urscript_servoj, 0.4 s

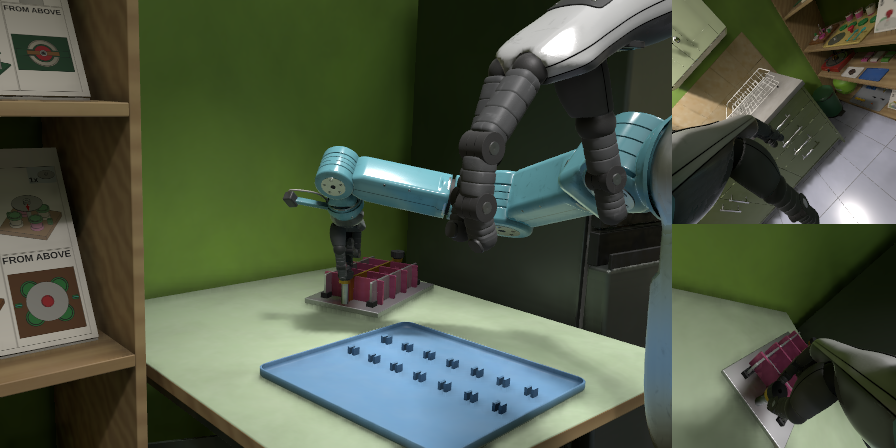R joints -34 60 67 77 29 -104 92, 133 -794 75, -1 0 -100, -79 -62 1, 11, tips 14 28 124, 17 63 126, 7 45 62. L joints 110 6 -57 90 56 -115 67, 542 5 337, -1 1 -100, -100 0 1, 96, tips 15 12 123, 21 -106 124, 4 -106 125. Torso joints 192. Base. Camera 857 269 400, -54 -82 -18, -84 55 3
servoj([-0.5918, 1.0441, 1.1733, 1.3398, 0.5018, -1.8192, 1.6126]) # right
rq_move(227) # right
set_thumb([0.014, 0.028, 0.124]) # right
set_index([0.017, 0.063, 0.126]) # right
set_middle([0.007, 0.045, 0.062]) # right
servoj([1.9184, 0.1086, -0.9990, 1.5758, 0.9846, -2.0119, 1.1735]) # left
rq_move(0) # left
set_thumb([0.015, 0.012, 0.123]) # left
set_index([0.021, -0.106, 0.124]) # left
set_middle([0.004, -0.106, 0.125]) # left
set_torso([0.192])
set_base([0.000, 0.000, 0.0000])

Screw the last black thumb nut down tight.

servoj([-0.5911, 1.0428, 1.1735, 1.3408, 0.5010, -1.8198, 1.6119]) # right
rq_move(215) # right
set_thumb([0.014, 0.025, 0.124]) # right
set_index([0.016, 0.066, 0.126]) # right
set_base([0.000, 0.000, -0.0004])
